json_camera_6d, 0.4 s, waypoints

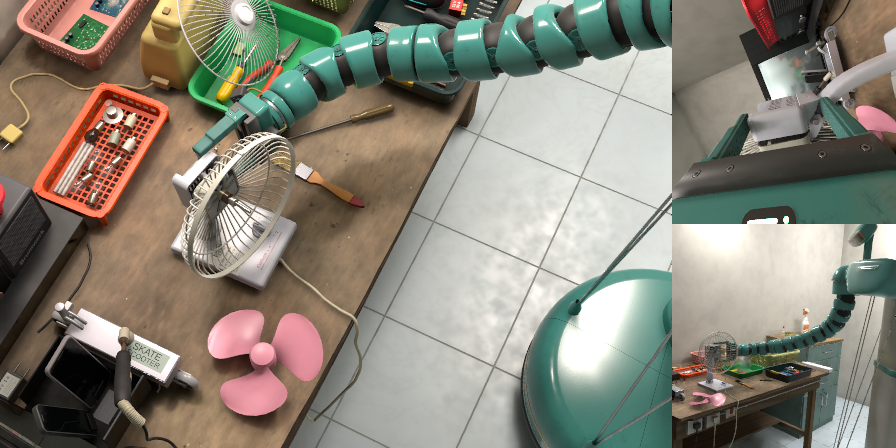R -195 -88 1570, -70 65 -29, 13 51 85, 97. Camera 1567, -2 -45 -89
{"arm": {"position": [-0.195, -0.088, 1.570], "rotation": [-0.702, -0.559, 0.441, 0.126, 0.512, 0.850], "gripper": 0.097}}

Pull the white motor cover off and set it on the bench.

{"arm": {"position": [-0.206, -0.106, 1.580], "rotation": [-0.710, -0.579, 0.401, 0.090, 0.491, 0.867], "gripper": 0.080}}
